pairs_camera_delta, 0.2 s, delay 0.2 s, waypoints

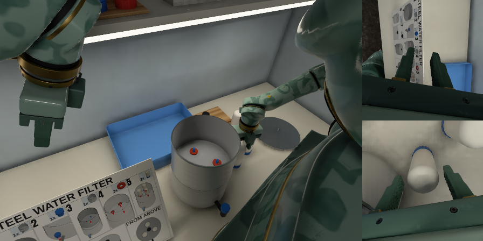R 242 112 868, -3 73 68, 97 -15 21, 67. L -227 18 351, -45 67 59, -26 -73 63, 28. Base. Camera 784, 3 -72 -69

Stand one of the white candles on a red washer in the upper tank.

R: position x=-1 y=+16 z=+15 rotation rx=+0.3 ry=+0.5 rz=+0.1 | L: position x=-1 y=+1 z=+0 rotation rx=+0.3 ry=+0.1 rz=-0.2 | base forward=+0 left=+0 turn_left=+0.0
